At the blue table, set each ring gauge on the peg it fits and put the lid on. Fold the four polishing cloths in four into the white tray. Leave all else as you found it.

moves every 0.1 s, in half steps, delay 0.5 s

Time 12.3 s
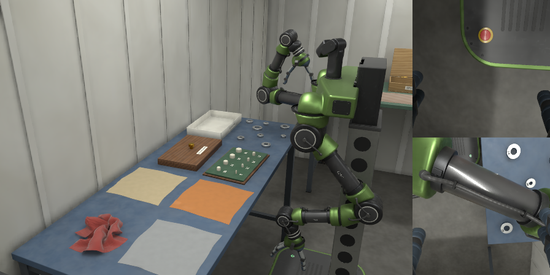C522 R618625735501600500409501541126t500425646i512574647m488574647e583650767 L588798596485598514586520454126t500575645i512426647m488426647e654709565

R500446496e500448500 L500448500e500448500
R502446496e500446500 L500448498e500448500
R502446496e500448500 L502448498e500448500
R502448498e500450500 L502450498e500448500
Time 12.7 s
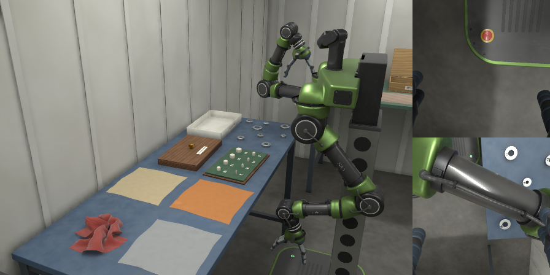C522 R618616735501600500409501541126t500425646i512574647m488574647e583640767 L588789596485598513586520454126t500575645i512426647m488426647e654700565

R502450498e500450500 L502450498e500448500
R502446498e500448500 L500448500e500448500
R502446498e500448500 L500446500e500448500
R502446498e500448500 L500448500e500448500
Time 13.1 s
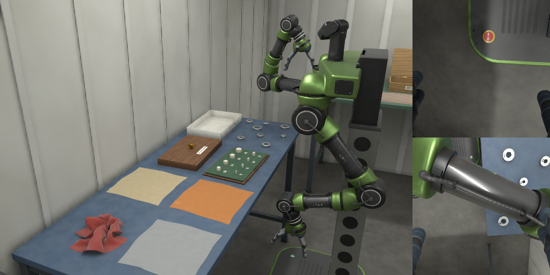C522 R618607735501600500409501541126t500425646i512574647m488574647e583631766 L587780597485598514586520454126t500575645i512426647m488426647e654691565

R502446498e500448500 L500446498e500448500
R502448496e500448500 L502448498e500448500
R502450496e500450500 L502450498e500448500
R502448496e500450500 L502450498e500448500
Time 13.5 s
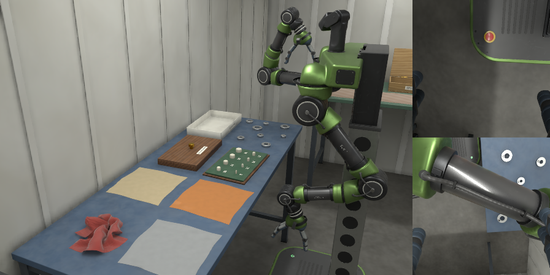C522 R618598735501600500409501541126t500425646i512574647m488574647e583623766 L588771596485598514586520454126t500575645i512426647m488426647e654682565

R502446498e500448500 L500448498e500448500
R502444498e500446500 L500446498e500448500
R502448498e500450500 L500450500e500448500
R502448498e500448500 L500448500e500448500
